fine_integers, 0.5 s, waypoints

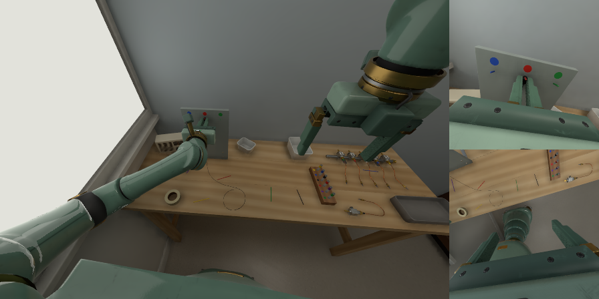R 345 -175 408, 0 0 -100, 0 -100 0, 110. L 599 152 256, 99 5 -14, 5 -100 0, 9. Camera 128 10 622, 67 9 -74, 13 -99 0
34495,-17511,40820,-31414,-9,24,11000,59904,15162,25614,-23463,-571,-20405,895

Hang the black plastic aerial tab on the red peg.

34495,-17514,40819,-31414,-8,17,11000,59603,15102,25713,-23463,-570,-20405,3095
